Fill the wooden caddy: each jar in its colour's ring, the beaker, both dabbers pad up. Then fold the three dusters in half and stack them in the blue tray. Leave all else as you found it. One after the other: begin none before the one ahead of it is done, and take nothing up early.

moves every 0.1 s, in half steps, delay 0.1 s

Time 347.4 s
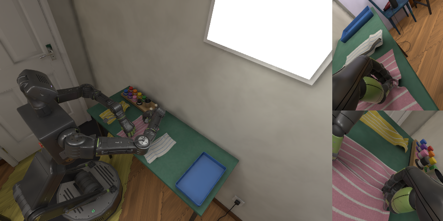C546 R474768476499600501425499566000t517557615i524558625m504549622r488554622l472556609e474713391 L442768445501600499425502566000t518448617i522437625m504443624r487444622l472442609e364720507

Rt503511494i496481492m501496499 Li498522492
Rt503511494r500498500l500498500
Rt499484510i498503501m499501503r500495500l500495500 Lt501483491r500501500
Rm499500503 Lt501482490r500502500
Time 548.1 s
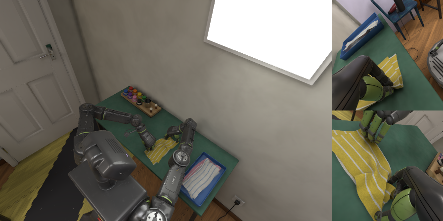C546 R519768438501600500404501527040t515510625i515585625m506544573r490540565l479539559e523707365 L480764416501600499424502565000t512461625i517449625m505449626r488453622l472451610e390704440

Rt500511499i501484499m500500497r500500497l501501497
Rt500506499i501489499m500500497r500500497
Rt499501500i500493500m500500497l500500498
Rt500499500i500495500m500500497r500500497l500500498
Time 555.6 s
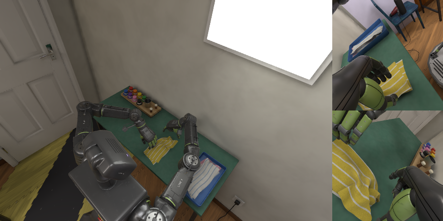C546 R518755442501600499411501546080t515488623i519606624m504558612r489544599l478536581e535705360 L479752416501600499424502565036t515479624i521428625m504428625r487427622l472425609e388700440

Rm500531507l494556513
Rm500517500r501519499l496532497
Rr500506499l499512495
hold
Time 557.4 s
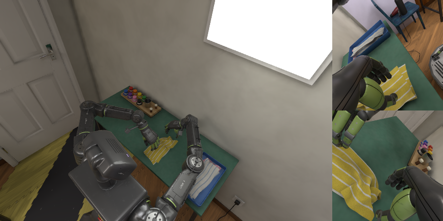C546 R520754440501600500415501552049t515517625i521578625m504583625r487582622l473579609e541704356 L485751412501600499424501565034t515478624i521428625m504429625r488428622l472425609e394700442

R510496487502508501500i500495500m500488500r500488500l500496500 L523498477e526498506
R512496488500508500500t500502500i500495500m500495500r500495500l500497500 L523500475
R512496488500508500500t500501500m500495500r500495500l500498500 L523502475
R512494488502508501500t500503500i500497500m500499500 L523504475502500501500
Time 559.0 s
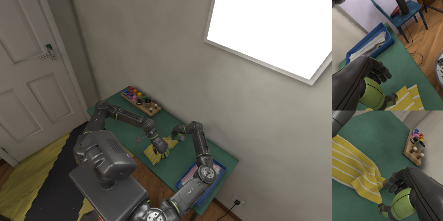C546 R527755434500600500424500565034t515523624i521571625m504571625r487572622l473574609e553706346 L498754399500600500424500565034t515478624i521428625m504429625r488428622l472425609e412702444

hold
R501504498t500503500i500499500m500499500r500497500l500497500 L502504496t500497500i500502500m500501500r500503500l500504500
R503510497t501515497i500493499m500496499 L502512496502500501500t501485497i500508499m500504499
R503514497t500505500i500498500m500499500 L502518496t500495500i500503500m500501500
R503516497502500501500t501517495i500491498m500495499 L502520494502500501500t501483496i500509498m500506499
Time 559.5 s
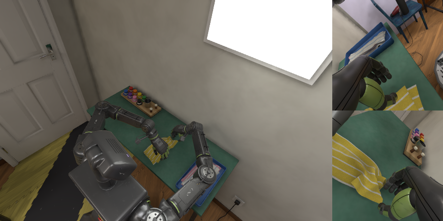C546 R528757434500600500424500565021t516532623i521567625m504569625r487569622l472571609e552707346 L499757399499600501424499565021t516468623i521434625m504431625r488431622l472429609e413703444

R502520496t499493502i500501501m500499501 L502522494t499506502i500498501m500500501
R503522497 L502522496502500501500
R503520499i500504501 L502520496
R501518498m500501500 L502520496e507504499
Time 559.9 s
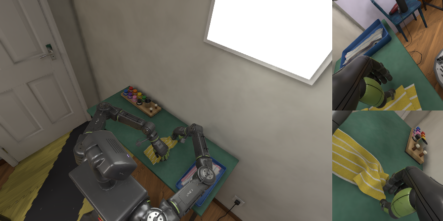C546 R529762434499600500424499565027t515526625i521568626m504568626r487569622l472571609e552710345 L499762399499600502424498565026t515473625i521432626m504432626r488431622l472429609e414705443

R501516498 L499518497
R499512497 L501514498
R499508497 L499512497
R499506497 L499506497
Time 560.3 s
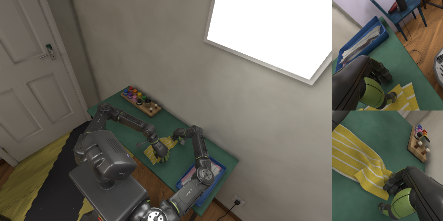C546 R529765434499600500424499565028t515525625i521568625m504569625r487569622l472571609e551712346 L499765398499600502424498565027t514474625i521432626m504432626r488431622l472429609e414706443

L501502498
R500500496 L501500498
hold
hold
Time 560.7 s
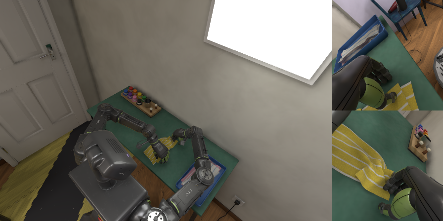C546 R529766434499600500424499565028t515525625i521568625m504569625r487569622l472571609e551712345 L499766399499600502424498565027t514474625i521432626m504432626r488431622l472429609e414706443

hold
Rt500499500i500501500m500501500r500501500l500501500
R501500498 L499500497
R501502498 L499502497
R499504497 L499502497
R499504497 L501502498
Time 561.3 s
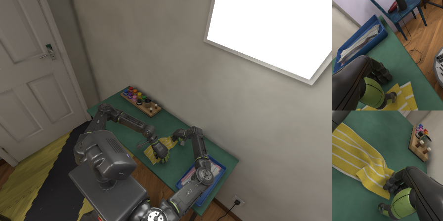C546 R529767434499600500424499565030t514525625i521569625m504569625r487570622l472572609e551713345 L499767398499600502424498565027t514474625i521432626m504432626r488431622l472429609e414707443

L501502498
R501502498
R501504498 L499500497
R499504497 L499502497
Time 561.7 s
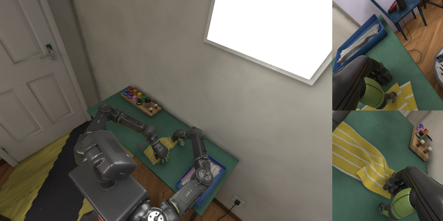C546 R529768434499600501424499565030t514524625i521569625m504569625r487570622l472572609e551713346 L499767398499600502424498565027t514474625i521432626m504432626r488431622l472429609e414707443

Rt501500500
hold
R501504498 Lt501501500
Rt501500499i500501500
hold
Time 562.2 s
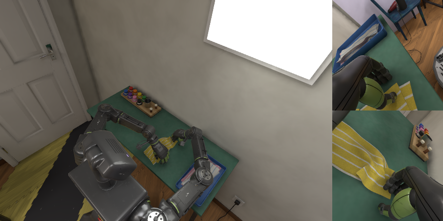C546 R529768434499600500424499565031t515524624i521569625m504569625r487570622l472572609e550713346 L499768398499600502424498565027t514474625i521432626m504432626r488431622l472429609e414707443

Lt502501500
Rt501498500i500503500m500502500r500502500l500502500 L501502498
R502504496m500503500 Lt502502500
Ri500504501
R502502494t501497501m500503501 L502502494
R505502493 L503502493t502501500
R506502492t500497501i499503501 L504502491i500499500
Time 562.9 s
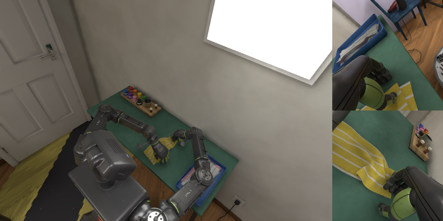C546 R529768434499600501424499565034t516523624i521571625m504572625r487572622l472574609e551714345 L500768398499600502424498565029t515477624i521432626m504432626r488431622l472429609e415707443

R506504492 L505502489
R508504492 L505502487t502497500i500498500
R508504490i500501500 L505502487499500502500
R508504490m500499500 L505502489t502495499
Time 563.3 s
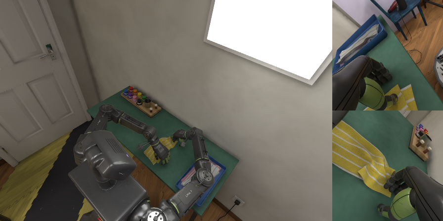C546 R530768433499600501424499565037t516522625i521574626m504573626r487572622l472574609e552714344 L501768396498600502424497565032t515479625i521432625m504432626r488431622l472429609e417707443

R508504492t499499500i500498499 L505502489
R508504492m500498499 Lt502494499
Rt499497500i500498499 L501500492
Rm500497499 Li501497500
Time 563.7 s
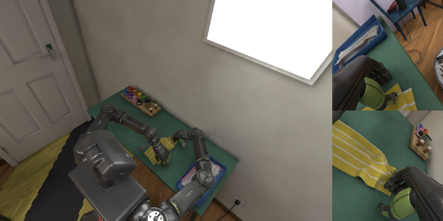C546 R531768432499600501424499565034t516524624i521572625m504573625r487572622l472574609e552714344 L501768395498600502424497565027t516474624i521432625m504432625r488431622l472429609e418708443

L502500496
Rt498495501i501499501 Lt500499500m500499500
Rm500500501
R502502494t498493501i501500501m500502501r500501500l500501500 Lt499500500
R502498494t498493501
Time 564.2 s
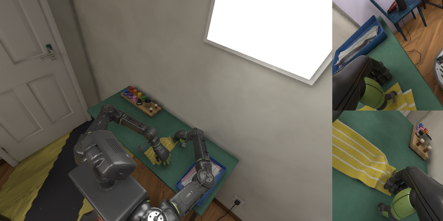C546 R531768432499600501424499565034t515523624i521572626m504571625r487572622l472574609e552714344 L501768395498600502424497565027t516473624i522430625m504432625r488431622l472429609e418708443

R502494494r500501500 Li499500500
R500490496t500497500i500500499 Lt499501501i499500501
R496486498t501504499i499496499m500499499r500495500l500495500
R493486501501500498500t502514498i499492499m500497499r500492500l500492500
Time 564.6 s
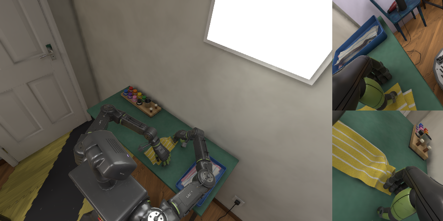C546 R531766432499600500424499565039t514518625i521571625m504572625r487572622l472574609e553713343 L502768395498600502424497565028t516474624i521431626m504431625r488431622l472429609e418708443

R488490503t501507500i500497500m500496500r500497500l500497500 Lt499501500
R485496505499500497500t501511498i500496499m500497500r500497500l500497500 Lt498501500
R486498503t502522493i500489497m500492498r500502500l500502500
R488500502t500498500i500502500m500499500
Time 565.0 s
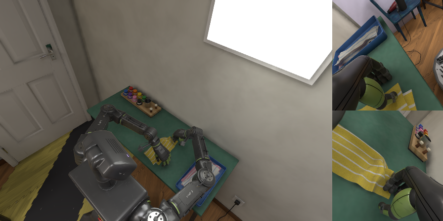C546 R528766433501600500424501565017t516534622i521563624m504567625r487567622l472569609e552712345 L502768395498600502424498565028t515474625i521431626m504431625r488431622l472429609e418708443

R491504501498500499500m500501501 Lt499502500
R494506500
R496504498 Li500499500
R501502498
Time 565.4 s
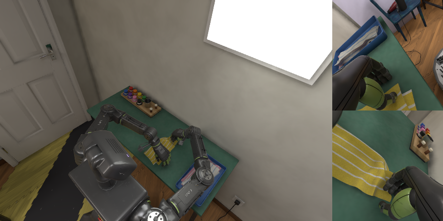C546 R527767433501600499424502565027t515526624i521568625m504568625r487569622l472570609e551713346 L502768395498600501424498565028t515475624i521431626m504431625r488431622l472429609e418708443

R501500498
hold
Li501499500
hold
Rt500499500i500501500m500502499r500502500l500502500
R501500498m500502499
R501504498m500502500
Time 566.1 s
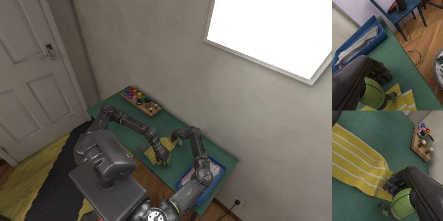C546 R527767433501600499424502565029t515525624i521569625m504569625r487570622l472571609e551713346 L502768395498600502424498565028t515475624i522431625m504431625r488431622l472429609e418708443

R499504497 Lt499502500
R499504497 Li499500500
R501506498
Ri500501501
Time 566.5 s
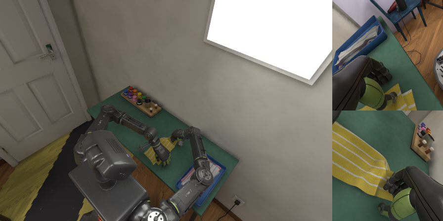C546 R527768433501600499424501565030t515525624i521569625m504569625r487571622l472572609e550713346 L502768395498600502424497565029t515475624i521431625m504431625r488431622l472429609e418708443

hold
Ri500502501m500501501
R502506496
Rm500502501
hold
Rm500502501
Ri500503500
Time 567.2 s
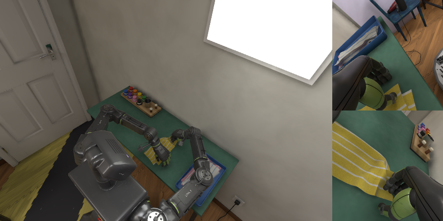C546 R527768433501600500424501565030t515524624i521569625m504569625r487571622l472572609e550713346 L502768395498600502424498565029t515475624i521431625m504431625r488431622l472429609e418708443

hold
Rt500504500i500496500m500496501r500494500l501495500 Lt500496500i500505500m500505500r500506500l500505500
R500506496502500501500i500496500
R502506496503500503500i500496500m500495500r500494500l500495500 L500500500502500501500t500496500i500505500m500505500r500506500l500505500
Rt500503500i500495500m500494500r500494500l500495500 Lt500496500i500506500m500505500r500506500l500505500
R502504494t500503500r500494500l500495500 Lt500496500i500507500m500505500r500506500l500505500
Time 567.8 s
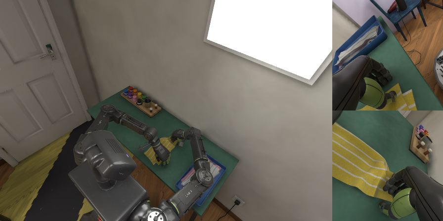C546 R527768434499600502424498565021t515529624i521564625m504566626r487562622l472565609e551714345 L502768395498600502424497565019t515470624i521435626m504438625r488439622l472437609e419708443

Rt500503500i500495500m500499500r500494500l500494500 Lt500496500i500508499m500505500r500506499l500505500
Rt500503500i500495500r500494499l500494500 Lt500496500i500509499m500505500r500506499l501505500
Rt500503500i500495500r500494500l500494500 Lt500496500i500508499m500505500r500505500l501505500
R502504496t500503500i500495500m500501500r500494500l500494500 Lt500496500i500507500m500506500r500504500l500505500
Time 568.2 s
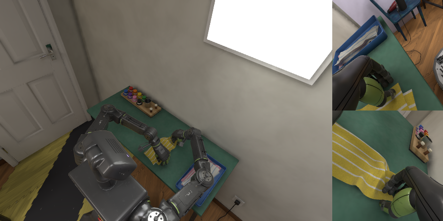C546 R527768433499600502424498565016t515532624i521560626m504565625r487555622l472558610e551714345 L502768395498600502424497565008t515466624i521441626m504444626r488446621l473442609e419708443

Rt500504500i500493500r500495500l500494500 Lt500496500i500508499m500506500r500505500l500505500
Rt500504500i500493499r500494500l500494500 Lt500495500i500507499m500506500r500505500l500505500
Rt500504500i500497499r500495500l501494500 Lt500495500i500508498m500506499r500505500l500505500
Rt499504500 Lt500495500l500504500
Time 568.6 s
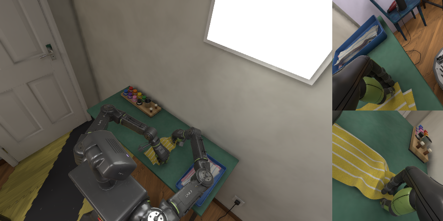C546 R527768434499600502424498565011t515536624i521558627m504566625r487548622l472551610e551714345 L501768395498600502424497565000t515462625i521450625m504451626r488452622l472448609e418707443

Rt500504500 Lt500494500m500503500
Rt500505500i500498499 Lt500493499
Rt500505500 Lt500492499
Rt500505500 Lt501491497i499503499m501503498
